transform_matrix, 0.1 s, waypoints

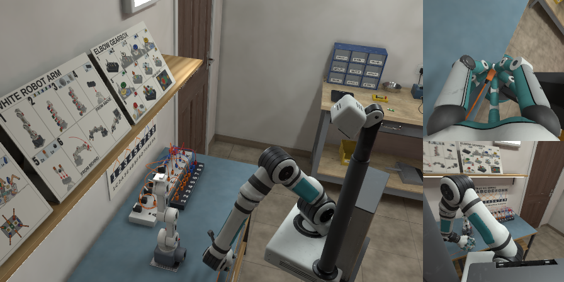R 331 227 63, 20 -65 -73, -98 -5 -22, 20, tips 0 -19 144, 16 -5 143, 9 13 143, -9 17 144, -18 -9 144. Base. Camera -153 1164 1289, 44 -72 -53, -84 -55 5
matrix: -0.101 -0.975 0.198 0.331 -0.755 -0.054 -0.654 0.227 0.648 -0.215 -0.730 0.063; gripper: 0.020; thumb: 0.000 -0.019 0.144; index: 0.016 -0.005 0.143; middle: 0.009 0.013 0.143; ring: -0.009 0.017 0.144; little: -0.018 -0.009 0.144
base: 0.000 0.000 0.000

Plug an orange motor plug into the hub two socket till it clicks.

matrix: -0.095 -0.977 0.193 0.331 -0.757 -0.055 -0.652 0.226 0.647 -0.208 -0.734 0.066; gripper: 0.018; middle: 0.010 0.014 0.143; ring: -0.010 0.014 0.143; little: -0.017 -0.006 0.143
base: 0.000 0.001 0.000
